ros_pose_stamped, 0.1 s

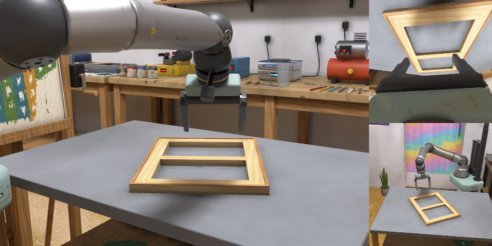R 583 260 135, -1 44 -90, -100 -3 0, 110. Camera 630 -633 340, -12 97 -22, 99 12 -2
pose: {position: {x: 0.5832, y: 0.2598, z: 0.1354}, orientation: {x: -0.699, y: 0.678, z: 0.161, w: 0.158}}
gripper: {position: 0.1095}

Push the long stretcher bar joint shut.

pose: {position: {x: 0.5552, y: 0.2519, z: 0.1565}, orientation: {x: -0.700, y: 0.678, z: 0.163, w: 0.156}}
gripper: {position: 0.1100}
